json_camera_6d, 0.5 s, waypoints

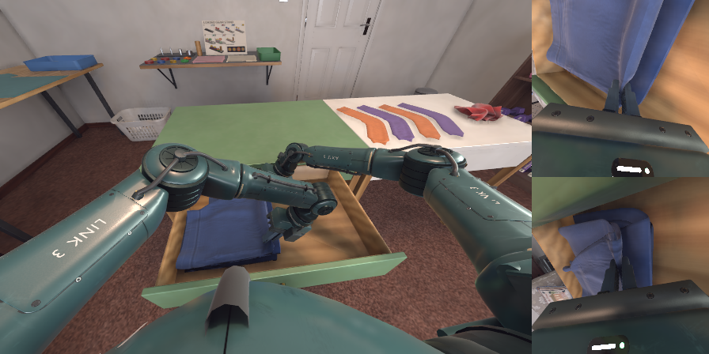R -20 60 651, -56 64 53, 81 30 50, 7. L 8 181 520, -56 63 53, 81 30 50, 7. Base. Head -9 43. Camera 550, 0 -73 -68
{"right": {"position": [-0.020, 0.060, 0.651], "rotation": [-0.156, -0.711, 0.686, 0.813, 0.302, 0.498], "gripper": 0.007}, "left": {"position": [0.008, 0.181, 0.520], "rotation": [-0.157, -0.716, 0.680, 0.810, 0.301, 0.503], "gripper": 0.007}, "base": [0.000, 0.000, 0.000], "head": [-0.149, 0.752]}

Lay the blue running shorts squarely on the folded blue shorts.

{"right": {"position": [-0.010, 0.065, 0.658], "rotation": [-0.156, -0.710, 0.687, 0.818, 0.297, 0.493], "gripper": 0.001}, "left": {"position": [0.016, 0.186, 0.526], "rotation": [-0.157, -0.717, 0.679, 0.813, 0.297, 0.501], "gripper": 0.000}, "base": [0.000, 0.000, 0.000], "head": [-0.149, 0.752]}
